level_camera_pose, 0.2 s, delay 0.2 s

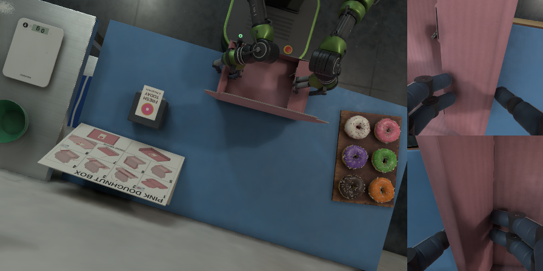R 83 1351 288, -23 96 -19, 95 18 -24, 28, tips 0 -21 144, 12 25 146, -12 22 146. L 375 1313 210, -28 95 -15, 94 24 -25, 45, tips 0 30 145, 12 -34 146, -12 -29 146. Base. Camera 1377, 0 100 3, 100 0 0
R521838322477596481595518476028t500500500i500500500m500500500 L594828303472595485594524475045t500500500i500500500m500500500 B500500500

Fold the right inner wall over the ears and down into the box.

R520839322503597474596491475023t500501500i500495500m500498500 L594830303473595485594523475030t500499500i500505501m500501500
